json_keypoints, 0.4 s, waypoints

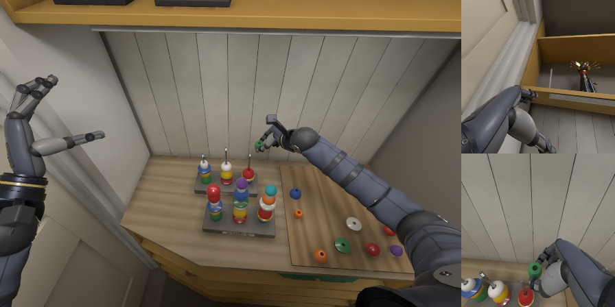R 622 -258 251, 29 49 -82, 86 -51 0, 15, tips 15 24 124, 16 65 126, 7 45 63, -10 42 56, -22 41 51. L 517 183 554, 72 -69 -3, -41 -39 -82, 96, tips 15 12 123, 21 -106 124, 4 -106 125, -13 -107 122, -28 -104 102. Camera 127 -20 787, 66 -17 -73, -25 -97 0
{"right": {"points": [586.8, -316.8, 349.2, 606.6, -248.9, 250.6, 637.0, -266.7, 250.8], "thumb": [15.1, 24.4, 124.1], "index": [15.6, 64.7, 125.5], "middle": [6.9, 44.5, 63.1], "ring": [-10.0, 42.3, 56.1], "little": [-21.9, 41.5, 51.1]}, "left": {"points": [430.4, 265.4, 557.6, 493.3, 159.9, 505.8, 541.0, 205.2, 601.4], "thumb": [15.1, 12.0, 123.1], "index": [21.1, -105.7, 124.2], "middle": [4.0, -106.2, 125.3], "ring": [-12.5, -106.9, 121.5], "little": [-28.1, -104.4, 102.2]}}

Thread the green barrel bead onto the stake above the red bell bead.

{"right": {"points": [582.9, -284.9, 348.5, 607.7, -219.7, 250.3, 625.3, -229.7, 250.2], "thumb": [16.3, 41.8, 119.4], "index": [17.4, 47.6, 119.4], "middle": [6.9, 44.6, 63.0], "ring": [-10.4, 41.7, 56.5], "little": [-21.6, 41.5, 51.3]}, "left": {"points": [430.2, 265.1, 557.7, 493.4, 159.8, 505.9, 540.9, 205.2, 601.5]}}
